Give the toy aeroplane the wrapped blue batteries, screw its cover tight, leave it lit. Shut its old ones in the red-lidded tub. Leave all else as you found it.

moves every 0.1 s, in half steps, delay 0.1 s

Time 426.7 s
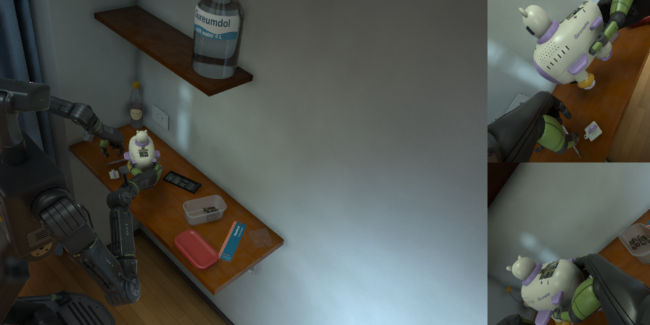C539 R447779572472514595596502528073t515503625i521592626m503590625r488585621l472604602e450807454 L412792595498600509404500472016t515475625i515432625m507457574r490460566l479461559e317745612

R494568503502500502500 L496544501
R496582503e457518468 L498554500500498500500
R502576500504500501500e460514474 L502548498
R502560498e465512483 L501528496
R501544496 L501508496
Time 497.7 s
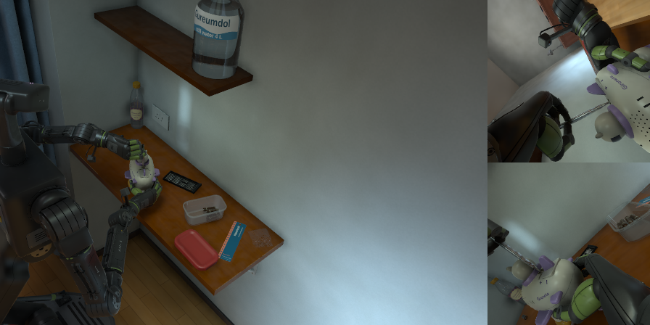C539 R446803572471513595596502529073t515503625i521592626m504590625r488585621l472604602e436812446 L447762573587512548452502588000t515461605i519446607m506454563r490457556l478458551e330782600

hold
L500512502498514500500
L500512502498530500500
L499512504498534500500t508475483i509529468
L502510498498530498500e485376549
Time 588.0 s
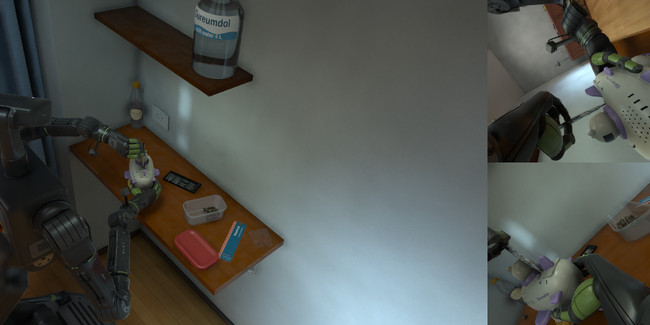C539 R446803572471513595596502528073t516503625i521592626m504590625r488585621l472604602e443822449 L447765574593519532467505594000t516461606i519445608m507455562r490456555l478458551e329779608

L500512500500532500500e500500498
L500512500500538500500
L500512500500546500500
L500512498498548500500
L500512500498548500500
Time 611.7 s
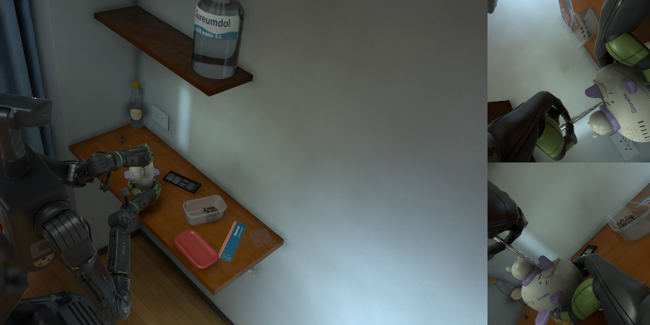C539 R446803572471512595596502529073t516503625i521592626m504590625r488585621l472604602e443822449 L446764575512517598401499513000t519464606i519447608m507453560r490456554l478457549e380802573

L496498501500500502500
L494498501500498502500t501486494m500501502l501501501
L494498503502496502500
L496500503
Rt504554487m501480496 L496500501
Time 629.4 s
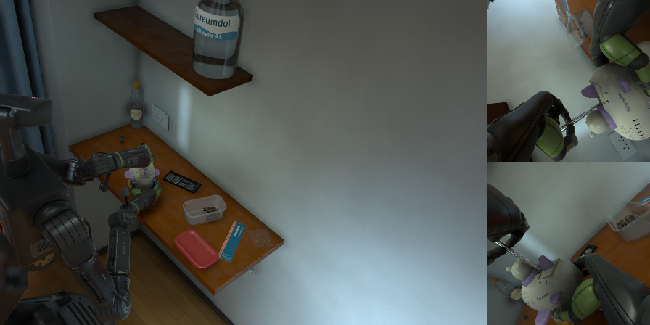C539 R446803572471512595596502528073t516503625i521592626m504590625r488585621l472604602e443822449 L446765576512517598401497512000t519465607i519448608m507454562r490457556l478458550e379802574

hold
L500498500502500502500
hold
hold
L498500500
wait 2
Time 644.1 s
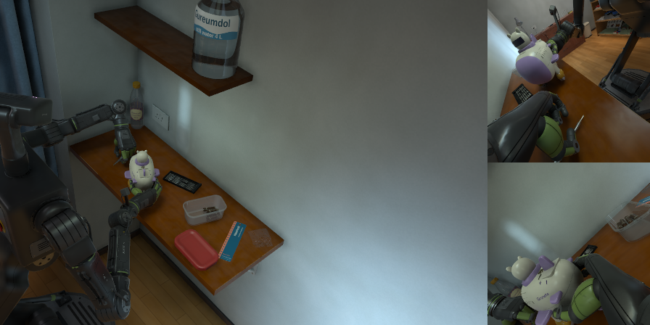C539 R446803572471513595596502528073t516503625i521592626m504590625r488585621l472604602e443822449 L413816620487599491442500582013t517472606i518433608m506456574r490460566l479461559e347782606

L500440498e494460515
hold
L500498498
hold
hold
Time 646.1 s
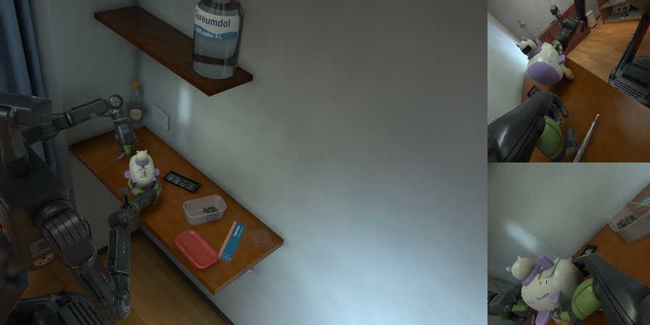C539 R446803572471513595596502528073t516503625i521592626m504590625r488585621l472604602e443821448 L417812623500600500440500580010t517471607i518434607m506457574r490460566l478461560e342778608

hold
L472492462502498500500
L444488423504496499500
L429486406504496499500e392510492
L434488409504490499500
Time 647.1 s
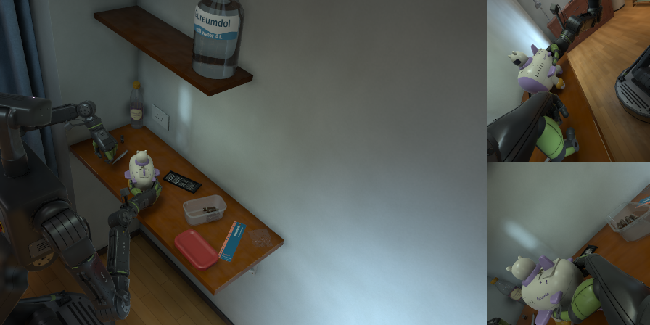C539 R446803572472513595596502528073t516503625i521592626m504590625r488585621l472604602e443822449 L401810609500600502419499558011t517471606i518434607m506457574r490460566l478461560e312778605

L553506599498476500500
L555504597500478500500
L552502589500482500500
L534500553
L513498516502498498500
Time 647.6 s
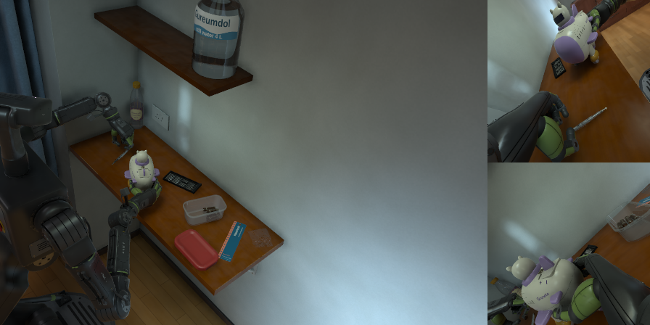C539 R446803572472513595596502528073t516503625i521592626m504590625r488585621l472604602e443822449 L414812634499600499408500540011t517471606i518434607m506457574r490460566l478461560e331779608

hold
L500496498502500500500
hold
hold
L500520498513498494500
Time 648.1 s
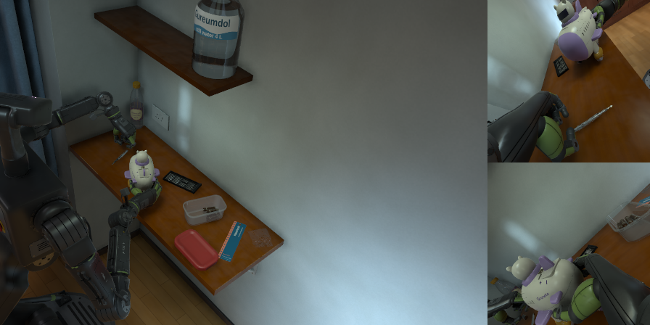C539 R446803572472513595596502528073t516503625i521592626m504590625r488585621l472604602e443822449 L415812635500600500408500540011t517471606i518434607m506457574r490460566l478461560e333779609

L500538500525498490500
L498540498519500493500
L500528498510500497500
L500524498
L500520498
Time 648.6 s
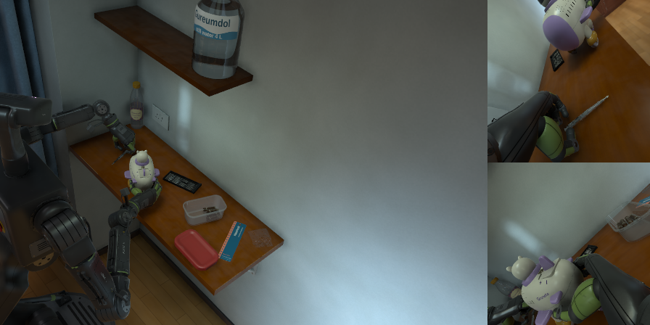C539 R446803572471513595596502528073t516503625i521592626m504590625r488585621l472604602e443822449 L415820636505599513408500539011t517471606i518434607m506457574r490460566l478461560e327783606

Rt503554487m502480497 L500512498
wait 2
L502500498
L502502498
L500502498
Li499500501
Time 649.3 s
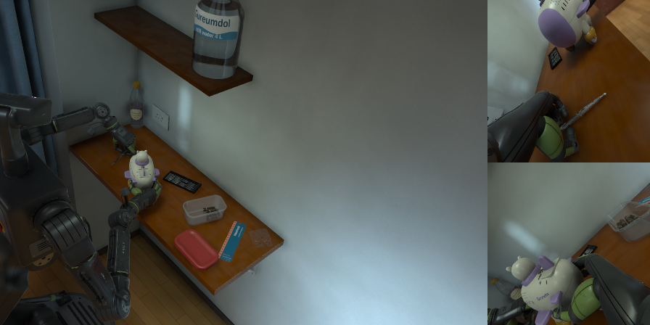C539 R446803572472513595596502528073t516503625i521592626m504590625r488585621l472604602e443822449 L415823636505599513408500539010t517471606i518435607m506457574r490460566l478461560e327784606

Li499500502
hold
hold
Li499499502
L500500498t500495500i500504501
Li500505501
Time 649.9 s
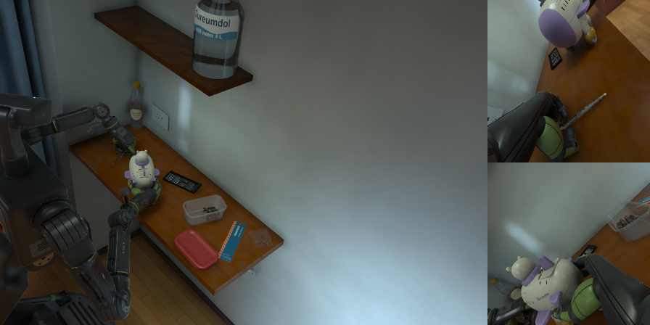C539 R446803572472513595596502528073t516503625i521592626m504590625r488585621l472604602e443822449 L415823636506599513408500539010t517471606i518436607m506457574r490460566l478461560e327784606

L498500498
Li500505500
Lt500498500i501505500
Li500505500
Lt500497500i500505500
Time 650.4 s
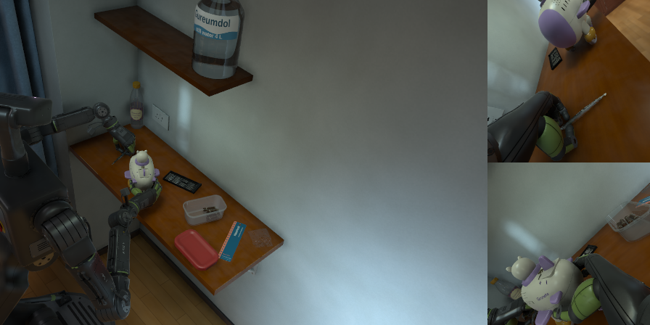C539 R446803572472513595596502528073t516503625i521592626m504590625r488585621l472604602e443822449 L415823636505599513408500539001t517466606i518442608m506457574r490460566l478461560e327784606

L500500498t500497500i500505500
Lt501496497i501505497r500500499l501500499
Lt503483488i504516488m500500497r500500497l501499498
Lt504473479i506524478l501500497
Lt505471476i507526475m500500497r500500497l501500497
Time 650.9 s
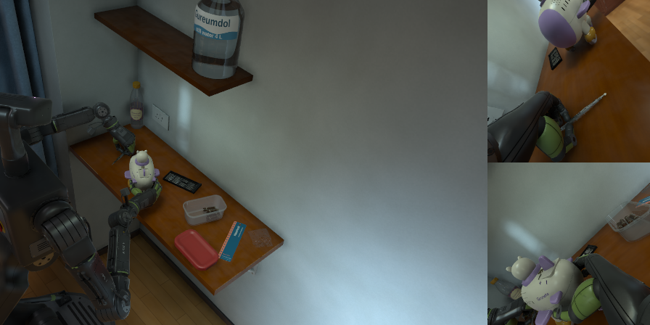C539 R446803572472513595596502528073t516503625i521592626m504590625r488585621l472604602e443822449 L415823636505599513408500539000t518464606i519445608m506457574r490460565l479461559e327784606

Lt504471478i507528475m500500497r500500497l501500497
Lm500500497r500500497
Lm500500497r500500497l500500498
Li507528474m500500497r500500497l500500498
hold
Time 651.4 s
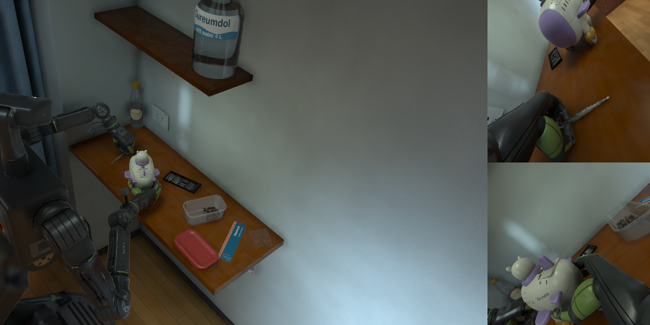C539 R446803572472513595596502528073t516503625i521592626m504590625r488585621l472604602e443822449 L415823636505599513408500539000t516461604i519445608m506457569r490460561l479461555e327784606

Lt507473479m500500497r500499497l500499498
hold
hold
L499496496m500499498r500499499l500499499
L499490496
L502486498t507475481i507528474r500499499l500499499
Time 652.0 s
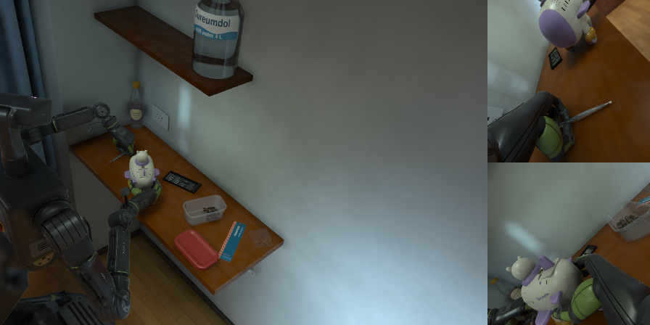C539 R446803572472513595596502528073t516503625i521592626m504590625r488585621l472604602e443822449 L415822636505599513408500539000t515461604i519444608m506457564r490459557l479460552e327784606

L502480498t506478485i506526478m500499498r500499498l500499498
L502464498t506482489i505523483m500499497
L500446498t505486492i504520486r499499498l500499498
L499440496t505489494i504516489m500499499r499499499e498474510
L499444496i503516489m500500501r499498500
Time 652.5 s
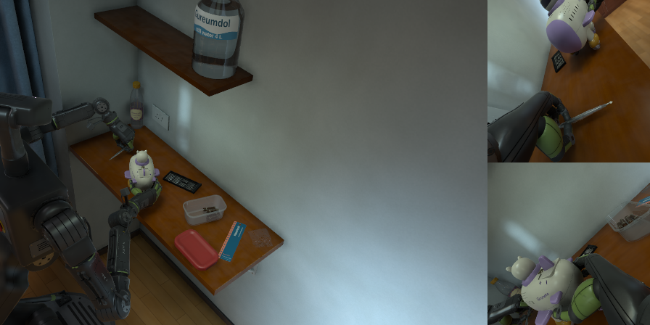C539 R446803572472513595596502528073t516503625i521592626m504590625r488585621l472604602e443822449 L415815636505599513408500539000t516462605i519445608m506455561r490458555l478458550e328781607

L500464498
Lt503487493r500499501l500500501
hold
hold
L531470477516526498500
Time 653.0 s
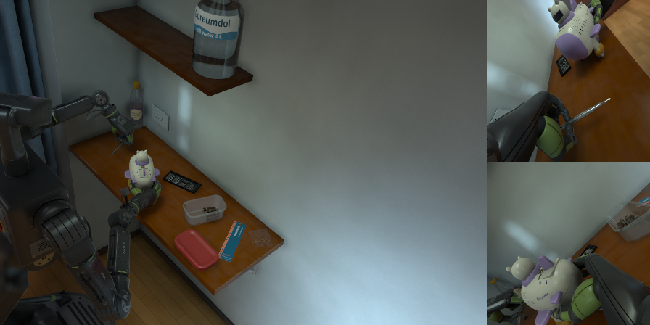C539 R446803572472513595596502528073t516503625i521592626m504590625r488585621l472604602e443822449 L415808636505599513408500539000t518463606i519446608m506455562r490456555l477458550e328778608

L562444456534552495500
L575434446540562496500t503483490i504518486m500500501l501501501
L571436449540562498500t503480488i504520483
L569432449542562496500t504477485i506522480
L567428447544560493500t504475482i506524477
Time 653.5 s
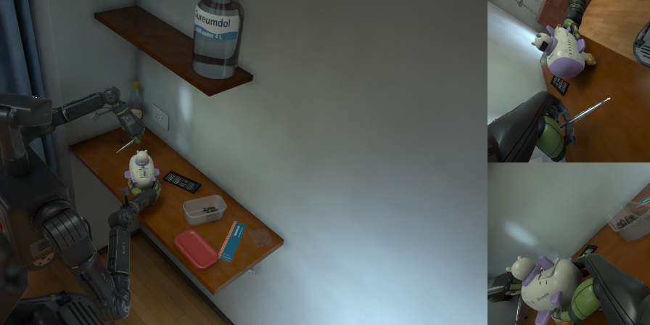C539 R447803572472513595596502528073t516503625i521592626m504590625r488585621l472604602e443822449 L430795627518592535432486572000t518463606i519446608m506455562r490456556l478458551e341773610

L565426448545556493500t505472479i507526474
L565424446547554493500t505471478i508527473
L566424443547554491500
L568424443549550489500
L569424445548546485500
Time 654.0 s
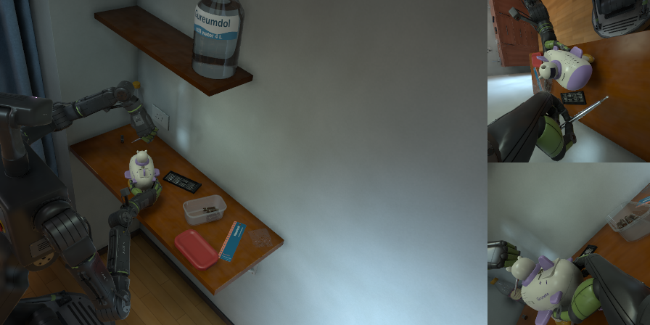C539 R446803572472513595596502528073t516503625i521592626m504590625r488585621l472604602e443822449 L449775614548570553474453584000t518461605i519445608m506455563r490456556l478458551e358763609

L569424445546542481500t504476481i507527475
L569428445543534473500t505473479i508528472
L569430445538528468500t505474480i508527473
L571430449533522461500
L571430451527516451500t505473479i508528472
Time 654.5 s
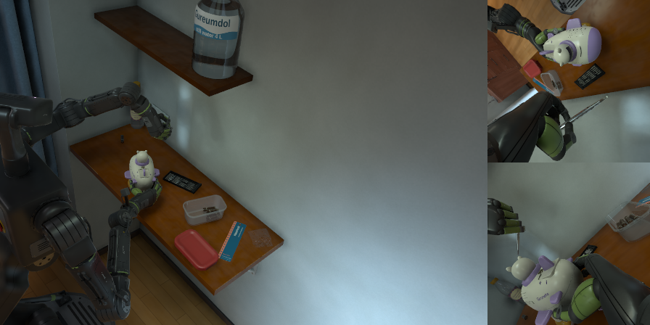C539 R447803572472513595596502528073t516503625i521592626m504590625r488585621l472604602e443822449 L470754599578533554488425564000t518461605i519445608m506455563r490456556l478458551e371755606

L568434451515510441500
L560442453504504431500
L539462452491496429500
L517488451480486434500
L485518454470472448500e521624438
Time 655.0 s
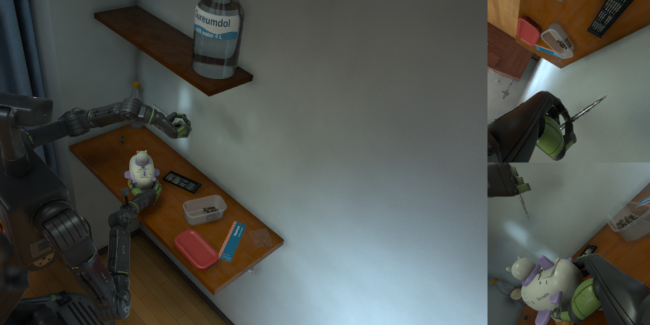C539 R447803572471513595596503528073t516503625i521592626m504590625r488585621l472604602e443822449 L486736585585481550451435558000t518461605i519445608m506455563r490456556l478458551e377765601

L456540460460458464500e521618426
L429544474454446477500e518582435
L413538485451442485500e517542455
L401538491450442489500e521532454
L396538493448442490500
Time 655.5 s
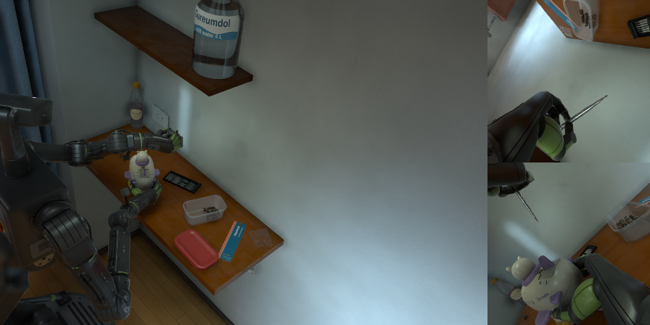C539 R447803572471513595596502528073t516503625i521592626m504590625r488585621l472604602e443822449 L473743578552482584415475547000t518461605i519445608m506455563r490456556l478458551e382788586

L394540492446444492500e524516458
L400540491450448491500e519496481
L435526496469466495500e511494492
L474510500
L492502501t504475481i508528473
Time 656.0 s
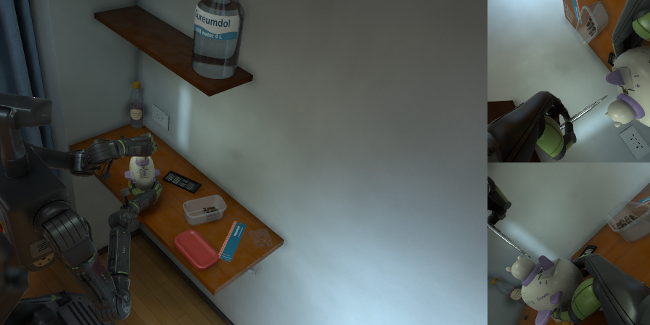C539 R447803572472512595596502528073t516503625i521592626m504590625r488585621l472604602e443822449 L448754576513518598401495514000t518461605i519445608m506455563r490456556l478458551e387791577

L496500501498498500500t503478485i507525477m500500499r500500499l500499499
L496500501498498500500t502482489i506523481m500499497r500499498l500499498
L496500499500498500500t502486492i505520484
L495506497508498497500t501490495i504517488m500500499
L493512495518498495500t501489494m500501501l500500501
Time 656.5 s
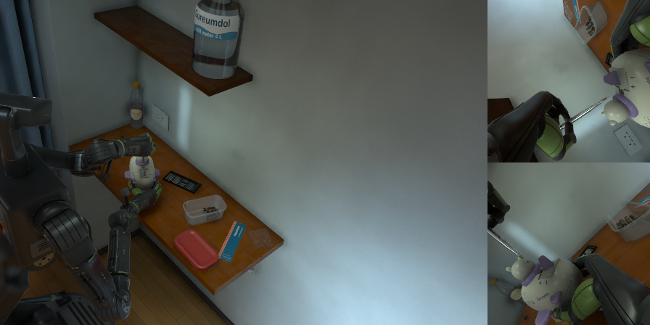C539 R447803572471512595596503528073t516503625i521592626m504590625r488585621l472604602e443821449 L447754577510520597401495512000t518462606i519445608m506454560r490456555l478457549e387791577

L489514496521498495500m500501502r500500501
L490514498519498493500
L494516499512500496500
L498516498504500499500
L498512498
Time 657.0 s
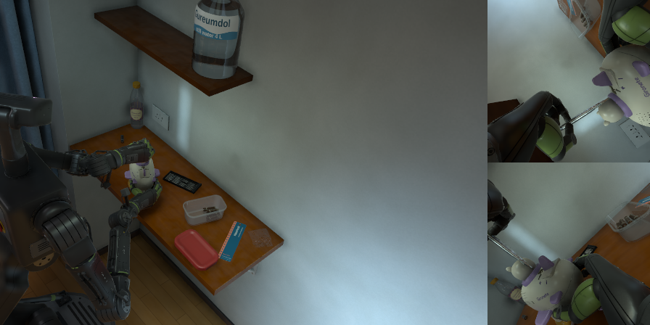C539 R447803572471513595596503528073t516503625i521592626m504590625r488585621l472604602e443821449 L445758576510505599401498510000t518463606i519446608m506455562r490456555l477457550e382794580

L498510500
hold
hold
hold
hold
hold
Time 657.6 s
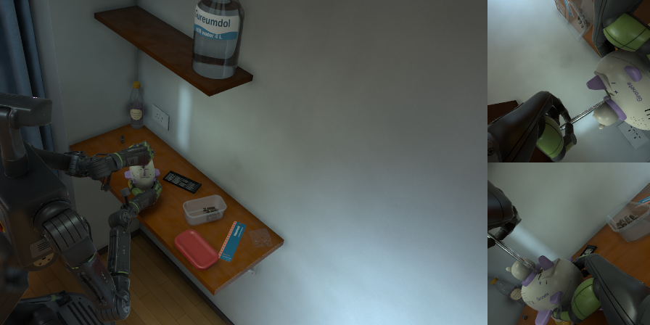C539 R447803572471513595596503528073t516503625i521592626m504590625r488585621l472604602e443821449 L445760576509505599400498510000t518463606i519446608m506455562r490456555l477457550e380796580

L496498499
hold
L496498501
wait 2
L500498498501502496500
L502500498501502494500
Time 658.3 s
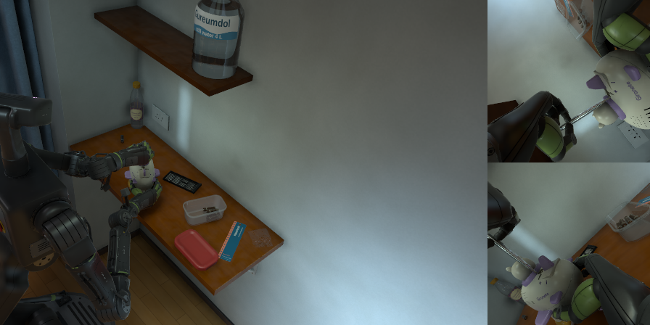C539 R447803572471512595596503528073t516503625i521592626m504590625r488585621l472604602e443821449 L445760576510505599400498510000t518463606i519446608m506455562r490456555l477457550e380796580

L502500498501502496500
L502500498501502496500
L500500498
hold
hold
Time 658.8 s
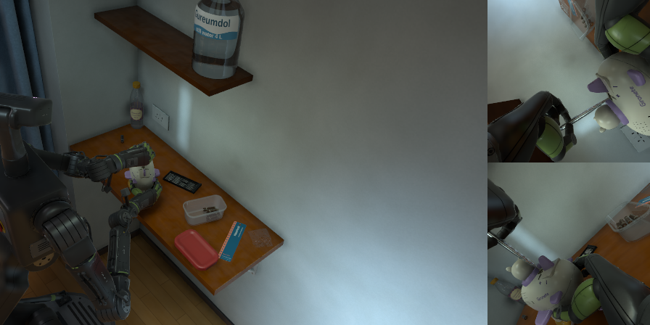C539 R447803572471512595596503528073t516503625i521592626m504590625r488585621l472604602e443821449 L446761575512503599401502512000t518463606i519446608m506455562r490456555l477457550e379797581

hold
L498498498498500500500
L496500499
hold
L498500500
L498500500
hold
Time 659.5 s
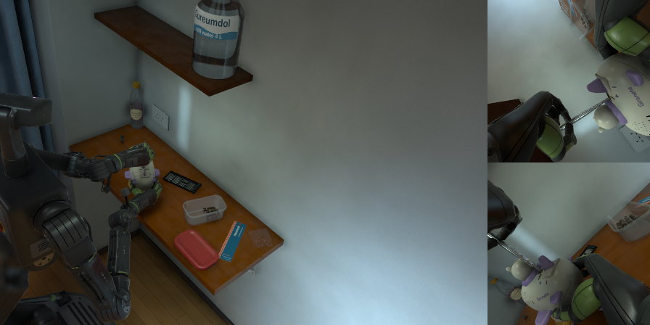C539 R447803572471513595596503528073t516503625i521592626m504590625r488585621l472604602e443821449 L446761575512504599401502512000t518463606i519446608m506455562r490456555l477457550e379797580

hold
L498498498
L498500498
L498506500498500498500
L498514502496500499500
L498514502t502486493i504517485m500500501r500501500l501501501
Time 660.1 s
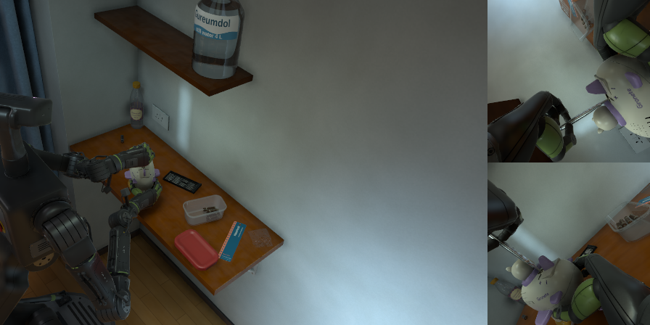C539 R447803572471513595596502528073t516503625i521592626m504590625r488585621l472604602e443821449 L446762575512505599401503512000t517463606i519446608m506455562r490456555l477457550e379797580

Lt504483491i505520482
Lt505479488i506522479
Lt506477486i506524477
L498508502500504502500t507473481i508526472
L497508505498524500500t507472480i508527471
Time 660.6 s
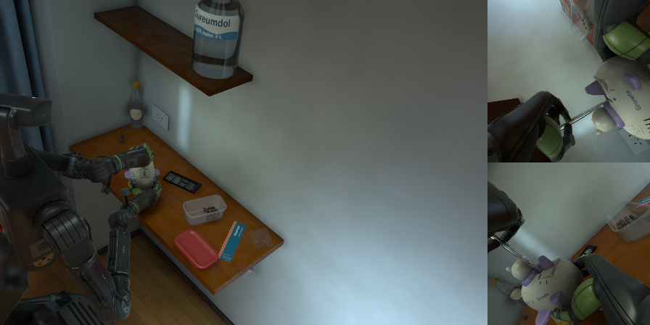C539 R447803572471512595596502528073t516503625i521592626m504590625r488585621l472604602e443821449 L446762575512506599401504512000t515462605i519446608m506455563r490457556l478458551e378798580

L495508507495546497500t507471480i508528470e423508554
Rt504554487i500464496m500480497 L493508507497558496500t508472480e397500568
L493508505497556496500e390492565
L494508503498536498500
hold
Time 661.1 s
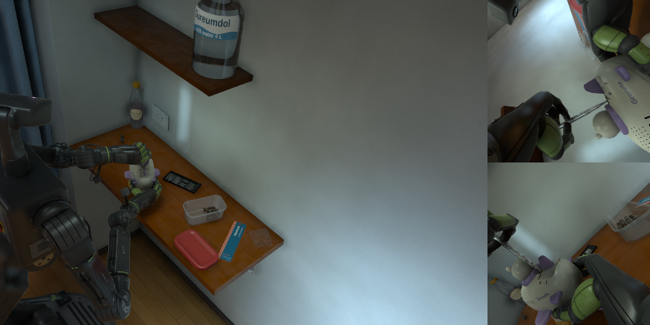C539 R447803572472513595596503528073t516503625i522592626m504590625r488585621l472604602e443821449 L446762576551506586414507551000t515460605i519444608m506455563r490457556l478458551e359798592

L502508498500504502500
hold
hold
hold
L499508504500524500500
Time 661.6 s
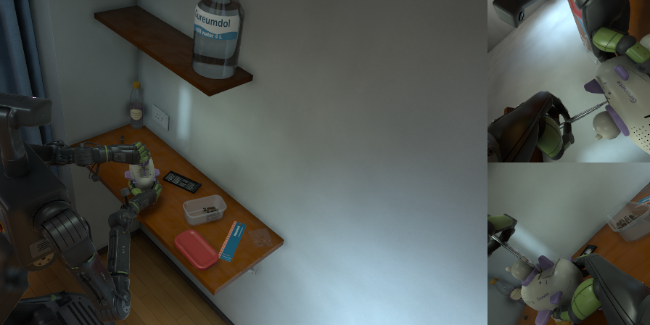C539 R447803572472513595596503528073t516503625i522592626m504590625r488585621l472604602e443821449 L446763575554506584416507554000t515460605i519444608m506455563r490457556l478458551e356797594

L497508507500550498500
L493508507499560496500
L495506507500558498500t509474481i509530469
L497492507500536500500
L500478500502510500500
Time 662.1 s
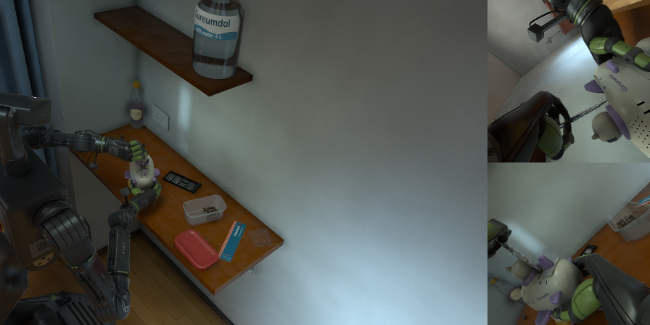C539 R446803572472513595596503528073t516503625i522592626m504590625r488585621l472604602e443821449 L447763575584505555445508583000t515460605i519444608m506455563r490457556l478458551e334786605

L502480486512478498500e549520489
L500492476522450497500t507477485i508528473m500500499l500499500e599564459
L500498474523434494500t506481489i507526477m500499498r500499499l500499499
L504496487506424501500t506483491i507525479m500500499
L507496505487418506500t506479487i507526475
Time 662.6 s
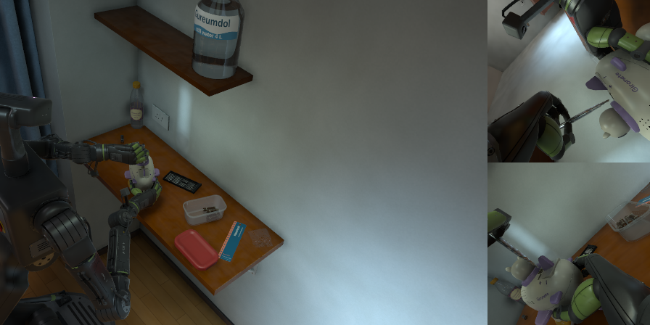C539 R446803572472513595596503528073t516503625i523592626m504590625r488585621l472604602e443822449 L446760573560495580420501560000t516461605i519445608m506454561r490456555l478458550e350794599

L505500507484428504500t507476484i508528473l501500500
L500504500492448501500t507473480i509529469m500500501r500501501
Rt505554487i498463495 L495502497498466500500l501501501
L495500497500482500500t506475483i508528471
L496500499500492500500t506479487i507526476m500500499r499499499l500500499
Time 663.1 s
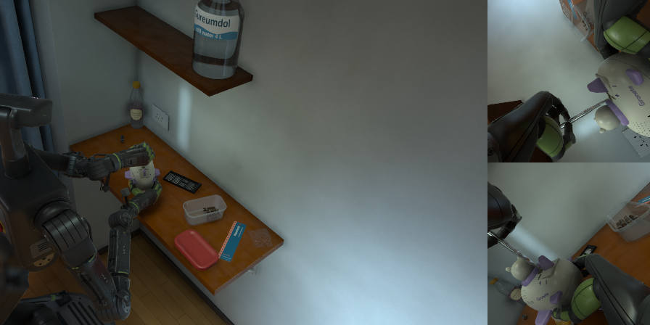C539 R447803572472513595596503528073t516503625i522592626m504590625r488585621l472604602e443822449 L446761575514504599401502514000t517461605i519445608m506455562r490457556l478458550e378798581

L498500500500496500500t505483491i506524480m500499498r499499498
Lt505487494i505521483
Lt504490496i504518486
Lm500501501l500500501
L496486499496500501500t502487494r500500501
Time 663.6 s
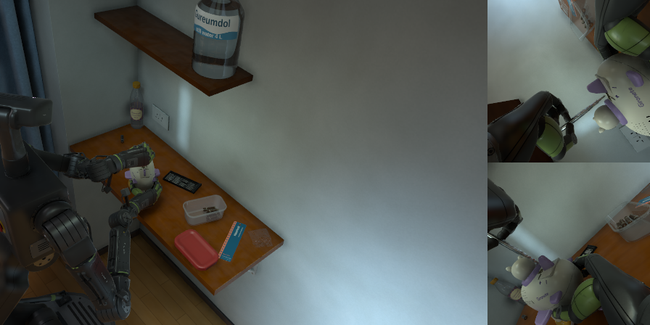C539 R447803572471513595596502528073t516503625i522592626m504590625r488585621l472604602e443822449 L446761575511504599401502511000t519463607i519446608m506454560r490456554l478458549e379797580

L496470499490500500500
L496456499490500500500
L496446499
L496456499
L498478498
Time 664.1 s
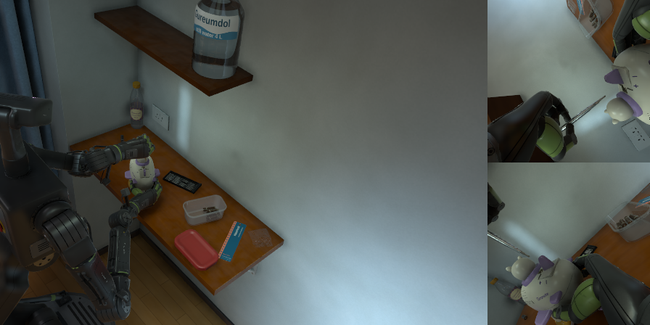C539 R447803572471513595596502528073t516503625i522592626m504590625r488585621l472604602e443822449 L446752575511509599401502511000t519463607i519446608m506455562r490456555l477458550e385793578

hold
L496498501
hold
L520502523486500490500
L556508560462502477500
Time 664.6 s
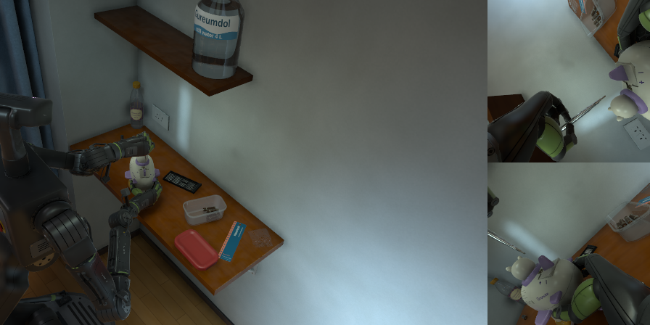C539 R447803572471513595596502528073t516503625i522592626m504590625r488585621l472604602e443822449 L446751575511510599401503511000t519463607i519446608m506455562r490456555l477458550e386792578

L568512591445506470500e488512500
L560508606440508467500t503483491i505519483m500500501e478492532
L529492613452514475500t503479488i505521480e451464580
L488474611474522488500t503477485i506523477e421454605
L451466592503528506500t504474483i507525475e407460595
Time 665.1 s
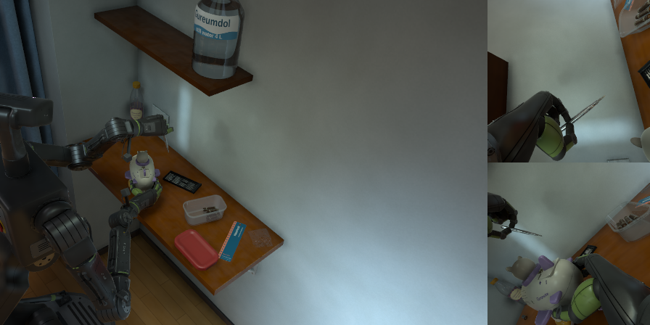C539 R447803572471512595596502528073t516503625i522592626m504590625r488585621l472604602e443822449 L460753601525548584405529511000t519463606i519446608m506455562r490456555l477458550e381790585

L426470560532532524500t505472480i508527471
L422482532548532537500t505471479i508528470
L428496517553530545500t504475484i507526474
L435512510552528551500t503478486i507525476
L439524509548526553500t504475483i508527473
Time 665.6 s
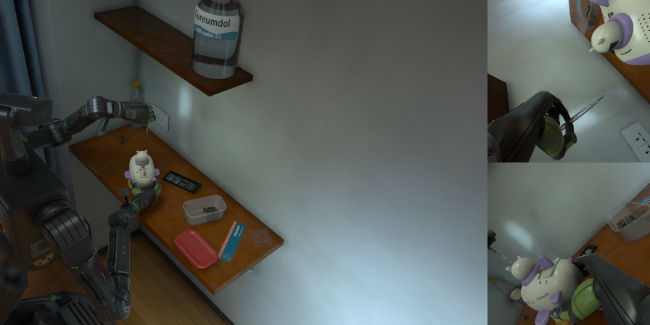C539 R447803572472513595596502528073t516503625i522592626m504590625r488585621l472604602e443822448 L443749613537527589409491541000t519462606i519446608m506455562r490456555l477458550e355780605

L441536513543524558500t504472479i508528469
L442548517538524563500t504472480
L444562529522522563500
L447576540502518564500
L455586549481510560500
